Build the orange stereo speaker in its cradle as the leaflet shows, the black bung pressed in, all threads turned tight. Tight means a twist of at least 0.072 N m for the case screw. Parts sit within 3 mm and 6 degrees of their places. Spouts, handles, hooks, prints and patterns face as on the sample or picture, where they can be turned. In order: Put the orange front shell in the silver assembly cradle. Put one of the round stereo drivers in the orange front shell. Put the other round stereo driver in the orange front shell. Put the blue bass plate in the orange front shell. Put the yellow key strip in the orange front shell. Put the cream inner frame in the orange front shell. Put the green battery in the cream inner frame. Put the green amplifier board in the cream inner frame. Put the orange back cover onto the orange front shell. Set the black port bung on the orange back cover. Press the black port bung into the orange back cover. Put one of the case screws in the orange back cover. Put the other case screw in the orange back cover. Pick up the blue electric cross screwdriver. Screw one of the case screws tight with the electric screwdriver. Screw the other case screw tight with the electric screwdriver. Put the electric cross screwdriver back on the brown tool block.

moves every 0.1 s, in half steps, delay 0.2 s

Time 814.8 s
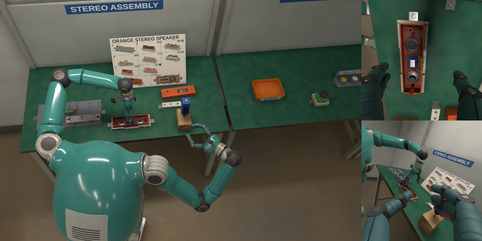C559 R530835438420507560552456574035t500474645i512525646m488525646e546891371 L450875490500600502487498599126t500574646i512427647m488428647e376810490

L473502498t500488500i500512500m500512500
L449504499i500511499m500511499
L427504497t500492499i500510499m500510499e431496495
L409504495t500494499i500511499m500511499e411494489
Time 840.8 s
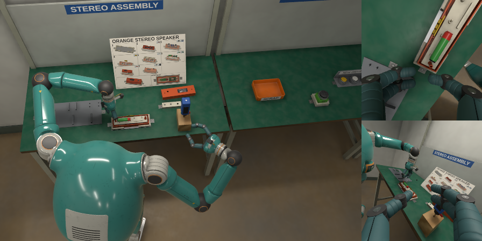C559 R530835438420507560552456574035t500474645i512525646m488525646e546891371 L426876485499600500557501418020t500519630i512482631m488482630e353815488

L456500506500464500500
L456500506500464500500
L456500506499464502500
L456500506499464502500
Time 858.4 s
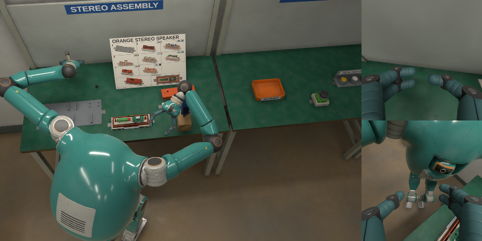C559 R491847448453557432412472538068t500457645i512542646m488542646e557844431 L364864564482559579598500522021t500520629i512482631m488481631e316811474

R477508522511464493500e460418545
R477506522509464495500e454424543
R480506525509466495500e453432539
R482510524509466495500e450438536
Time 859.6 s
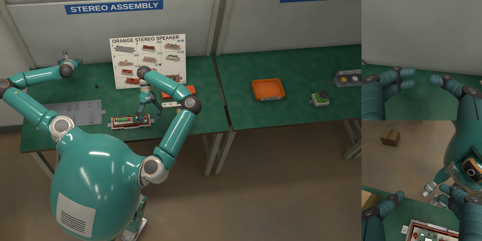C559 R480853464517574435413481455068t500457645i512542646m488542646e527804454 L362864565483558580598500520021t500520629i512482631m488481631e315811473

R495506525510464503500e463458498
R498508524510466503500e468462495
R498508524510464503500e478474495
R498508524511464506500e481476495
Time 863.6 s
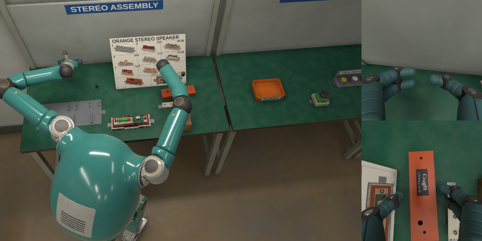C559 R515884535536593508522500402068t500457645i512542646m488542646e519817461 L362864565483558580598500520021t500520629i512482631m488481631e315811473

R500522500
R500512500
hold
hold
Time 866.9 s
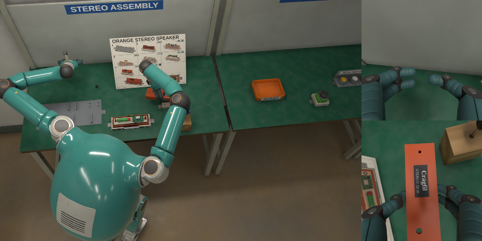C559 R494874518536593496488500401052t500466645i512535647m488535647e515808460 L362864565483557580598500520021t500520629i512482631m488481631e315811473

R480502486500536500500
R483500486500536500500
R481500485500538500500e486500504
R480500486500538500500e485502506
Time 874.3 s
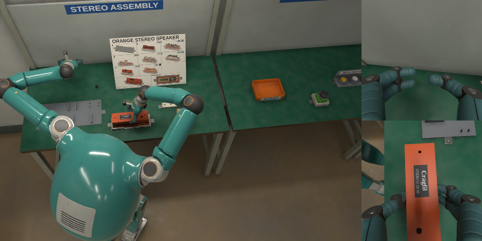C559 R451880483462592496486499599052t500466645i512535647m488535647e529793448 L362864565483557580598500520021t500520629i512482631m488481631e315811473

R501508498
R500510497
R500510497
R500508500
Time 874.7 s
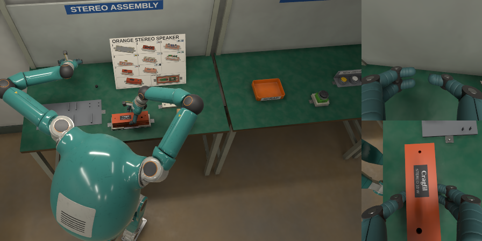C559 R451881483462592496486499599052t500466645i512535647m488535647e529794448 L362864565483557580598500520021t500520629i512482631m488481631e315811473

R500506500
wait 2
Rt500516497i500486498m500486498
Rt500505499i500496499m500496499
Rt500499500i500501500m500501500
Rt500498500i500502500m500502500
Rt500497500i500503500m500503500
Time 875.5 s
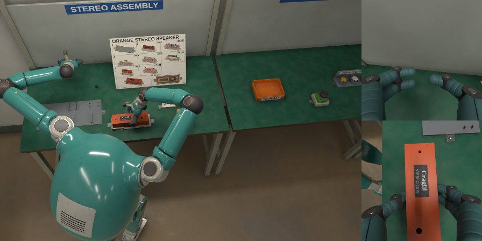C559 R451883482462592496486499599054t500465645i512535647m488535647e529795449 L362864565483557580598500520021t500520629i512482631m488481631e315811473

Ri500503500m500503500
Rt500498500
Rt500498500i500501500m500501500
hold
hold
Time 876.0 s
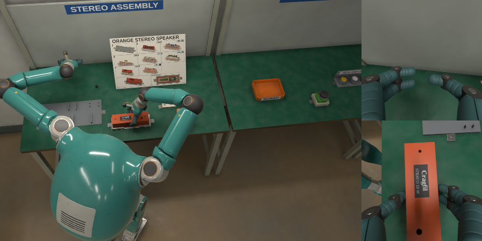C559 R451883482462592496486499599061t500461645i512539647m488539647e529795449 L362864565483557580598500520021t500520629i512482631m488481631e315811473

Lt500501501
Lt500508508i500492507m500493507
Lt500523516i500475516m500475516
Lt500543516i500461516m500461516
Lt500544508i500458508m500458508
Lt500531500
Lt500515497i500482498m500482498
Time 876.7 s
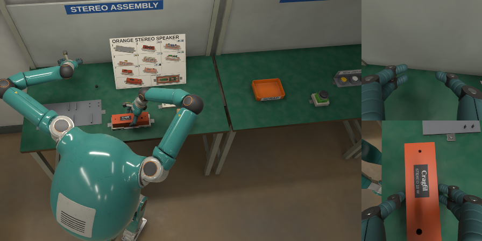C559 R451883482462592496486499599062t500460645i512539647m488539647e529795449 L362864565483557580598500520068t500543646i512458646m488458647e315811473

hold
Li500496499
L501500498498500499500t500495500i500505499m500505499
R500494500 L505502497496500499500t500486500i500512500m500512500
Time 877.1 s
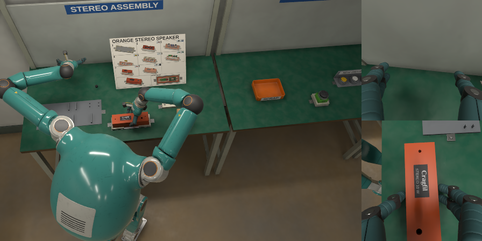C559 R451883482462592496486499599062t500460645i512539647m488539647e529795449 L362864565483557580598500520126t500574646i512427647m488427647e315811473

R500486500 L512504495491502498500i500511500m500511500
R503474500 L522510489484502497500t500491500i500511500m500511500
R510468498499502502500 L530514483477502497500t500495500i500511500m500511500
R527466489499506504500 L535518480471502494500t500496500i500511500m500510500
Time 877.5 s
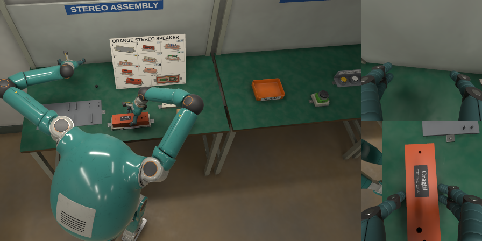C559 R451882482462592496486499599062t500460645i512539647m488539647e529794448 L363865564484560578598500520109t500562646i512437647m488437647e315811474

R548470483501512506500e548484451 L540518476468502495500t500495500i500511500m500511500
R570480475499516507500e565488434 L542520475467502496500t500494500i500511500m500511500
R586490467498520512500e579504420 L542520475465502495500t500492500i500511500m500511500
R595496464500524513500 L542520475465502495500t500492500i500512500m500511500
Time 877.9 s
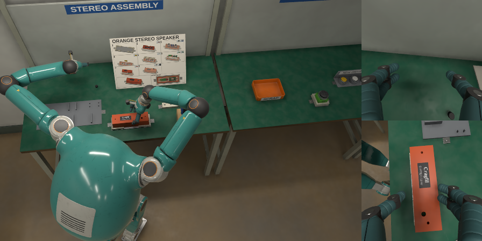C559 R457875481460591498491498600062t500460645i512539647m488539647e536791441 L371869560488575565598500518090t500556646i512450647m488449647e319810478

R597496464501524511500 L542520475465502495500t500491500i500512500m500511500
R597496464500524510500 L540518476467502493500t500491500i500512500m500512500
R597494464500524510500e559528385 L540514476467502493500t500491500i500512500m500512500
R597494461501524511500e545532382 L540512476467502496500t500491500i500512500m500513500
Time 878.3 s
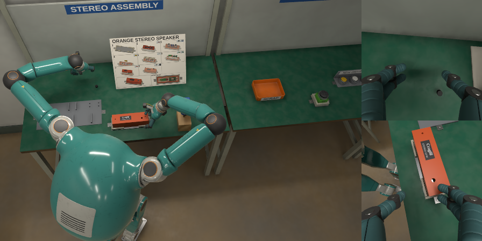C559 R477873474452587506508498600062t500460645i512539647m488539647e554794421 L380874554492590543599501517067t500547646i512464647m488463647e325809485

R597492461501524511500e535534379 L542512477467502496500t500489500i500507500m500511500
R596494462501524511500e523536384 L542520477467502496500t500488500i500506500m500506500
R597494464503524513500 L535528480470502496500t500487499m500504499
R597492464504524511500 L526532485477502497500t500498499m500503499
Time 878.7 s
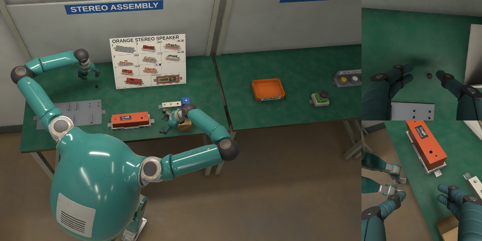C559 R498871466446583516526499596062t500460645i512539647m488539647e565801395 L389877548496598520599501515041t500535646i512477647m488477647e332809492

R596492462505524509500 L517530488486502499500t500496499i500506499m500505499
R595494464505524509500 L509522495493502499500t500496500i500501500m500501500
R595492464504524511500 L504514498m500499500
R596492462505522509500e480530429 L500506500t500496500
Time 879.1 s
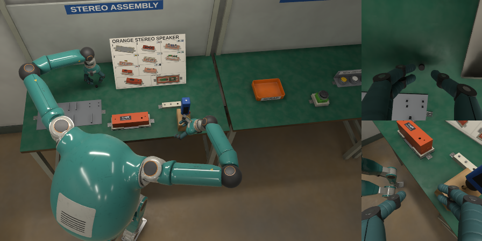C559 R520869459443577529544499590062t500460645i512539647m488539647e566810370 L396883544499600502599501513028t500527645i512481647m488482646e338811498

R596494462505524509500e480532437 Lt500497499i500502499m500502499
R593494463505524509500e481530448 Lt500493497i500506497m500507498
R593494463506524508500 Lt500499500i500499500m500499500
R595494464506524508500 Lm500497501
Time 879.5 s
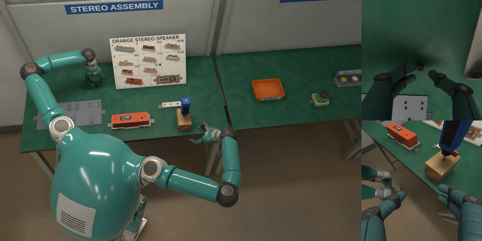C559 R541868451444571542560499580062t500460645i512539647m488539647e563816354 L396885544499600501599501513022t500521645i512482647m488482646e339812498

R595494464508524506500
R595492464509524508500 Lt500501501
R592492464509524508500e490518481
R584494468508522506500
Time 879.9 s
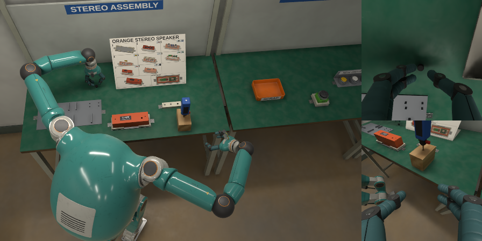C559 R562866444448565556573500568062t500460645i512539647m488539647e559820345 L396885544499600501599501513021t500520645i512481646m488482646e339811498

R568496473506518505500
R546498481503512503500
R527498489503508500500
R514498496
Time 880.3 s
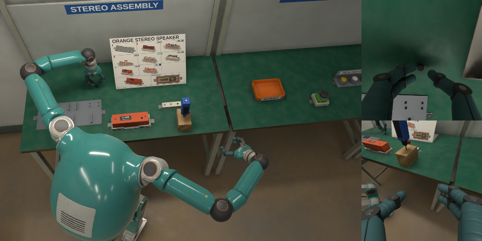C559 R581864438455558568583500555062t500460645i512539647m488539647e557823343 L396885544499600501599501513022t500520645i512481647m488481646e339811498

hold
hold
hold
hold
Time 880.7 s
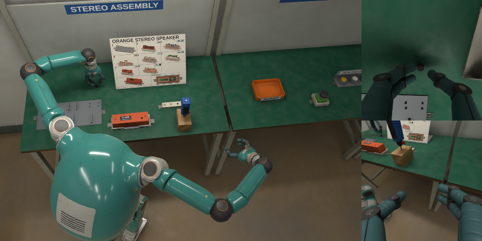C559 R585864436457557570585500552062t500460645i512539647m488539647e557823343 L396885544499600501599501513022t500520645i512481647m488481646e339811498

L500502500
L500506500
L500512500
L502518501
L500522500
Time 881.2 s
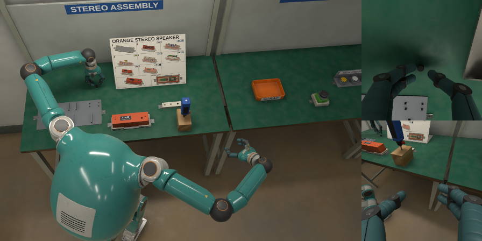C559 R585864436457558570585500552062t500460645i512539647m488539647e557823343 L396886544499600501599501513022t500520645i512481647m488481646e339811498

L500524500
L501518498
L500510500
L500504500
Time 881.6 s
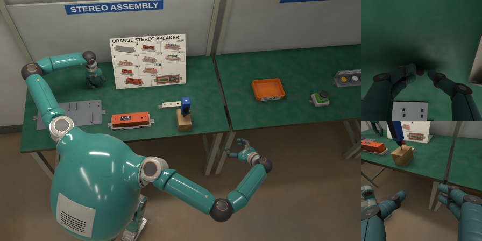C559 R585864436457558570585500552062t500460645i512539647m488539647e557823343 L396891544499600501599501513022t500520645i512481647m488481646e339813499

hold
Lt500496500i500504500m500504500
Lt500495500i500505500
Lt500495500i500505500m500505500
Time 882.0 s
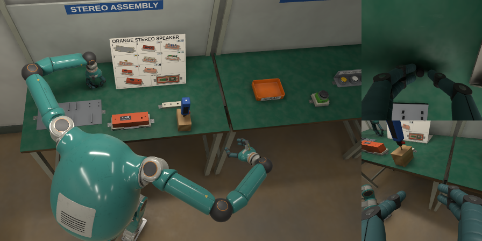C559 R585864436457558570585500552062t500460645i512539647m488539647e557823343 L396892544499600501599501513022t500520645i512481647m488481646e339813499

Lt500495500i500505500m500505500
Lt500495500i500505500m500505500
Lt500495500i500505500m500505500
Lt500499500i500501500m500501500
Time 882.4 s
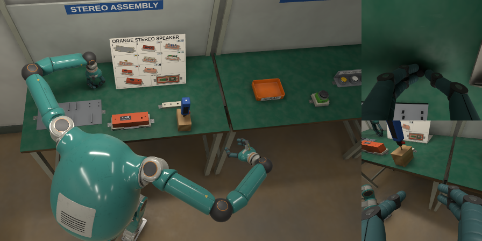C559 R585864436457558570585500552062t500460645i512539647m488539647e557823343 L396892544499600501599501513010t500514646i512487647m488487647e339813499

Lt500496498i500503499m500503499
Lt500493496i500505497m500505497
Lt500493497
Li500506498m500505498
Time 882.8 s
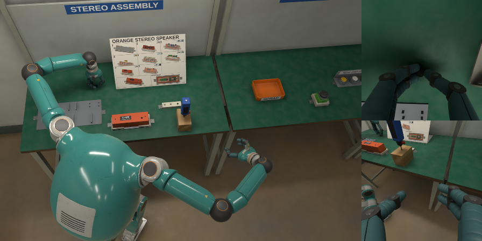C559 R585864436457558570585500552062t500460645i512539647m488539647e557823343 L396892544499600501599501513007t500512646i512488647m488488647e339813499

Lt500494498
hold
hold
L500494500
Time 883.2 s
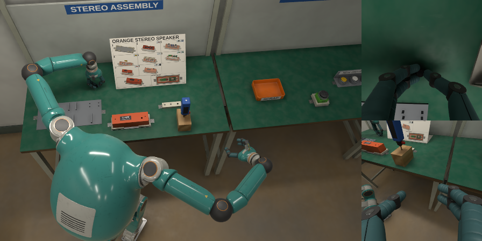C559 R585864436457558570585500552062t500460645i512539647m488539647e557823343 L396892544499600501599501513006t500512645i512489647m488489646e339813499

L501486498
L508472494
L516460487
L529450474
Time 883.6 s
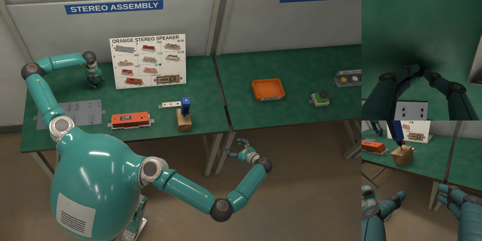C559 R585864436457558570585500552062t500460645i512539647m488539647e557823343 L397889544499600501599501513006t500512645i512489647m488489646e339813499

L545446462498500499500
L560456449e525476508
L570470441
L576484436
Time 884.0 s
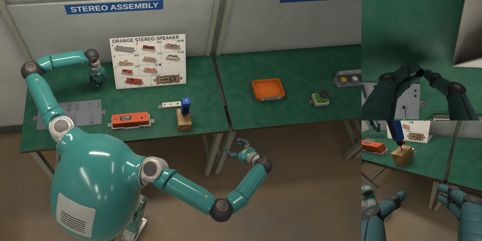C559 R585864436457558570585500552062t500460645i512539647m488539647e557823343 L405879537500600501599500513006t500512645i512489647m488489646e340810499

L580496431
L581500430
L581500430e565488522
L580500431e572486520
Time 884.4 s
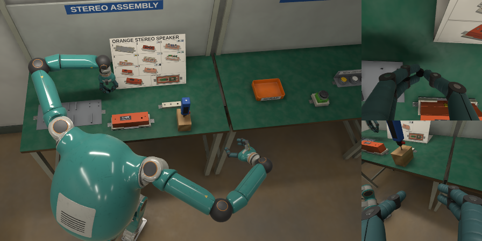C559 R585864436457558570585499552062t500460645i512539647m488539647e557823343 L422876523500600501599500513006t500512645i512489647m488489646e349807503

L578500430e576490518
L581498430497500500500e583492516
L580494431e586492512
L580490431e587486504
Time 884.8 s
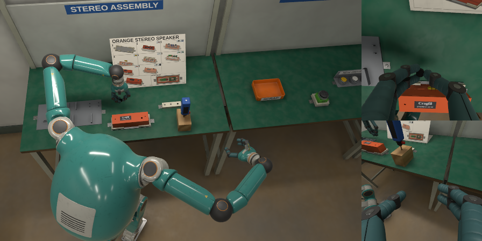C559 R585864436457558570585500552062t500460645i512539647m488539647e557823343 L440876508500600501599500513006t500512645i512489647m488489646e364804508

L579488433
L573490436
L567494444
L550502458
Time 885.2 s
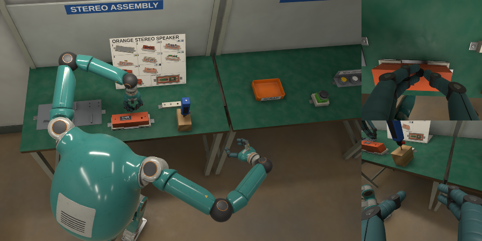C559 R585864436457558570585500552062t500460645i512539647m488539647e557823343 L458874493500600500599500513006t500512645i512489647m488489646e384802509

L533508473
L516512487
L505510497
L500506500
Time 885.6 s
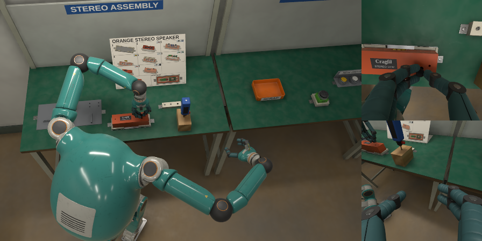C559 R585864436457558570585500552062t500460645i512539647m488539647e557823343 L468874485500600500599500513006t500512645i512489647m488489646e397801508

hold
hold
Li500507497m500504499
hold
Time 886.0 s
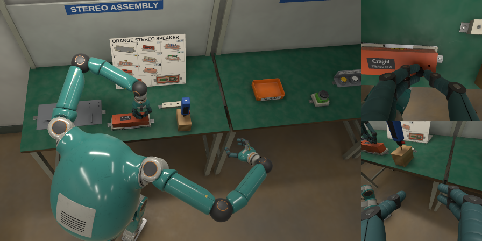C559 R585864436457558570585500552062t500460645i512539647m488539647e557823343 L468875484500600500599500513006t500512645i512489647m488489646e398802508

L500502500503500503500
L500502500503500505500
L503506500504500508500t500496498i500505498m500502499
L503510500
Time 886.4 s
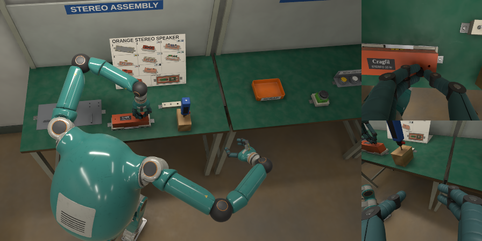C559 R585864436457558570585500552062t500460645i512539647m488539647e557823343 L468876484499600501599501513006t500512645i512489647m488489646e399802508

L501510498
L500506500502500501500
hold
L500502500
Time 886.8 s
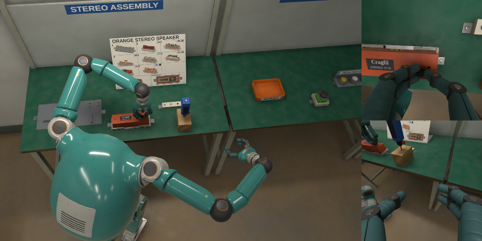C559 R585864436457558570585500552062t500460645i512539647m488539647e557823343 L468877484496600502599504513006t500512645i512489646m488489646e402803507

hold
hold
Lt500494498m500503499
L497502500498500499500i500506498
Lt500493498m500504499
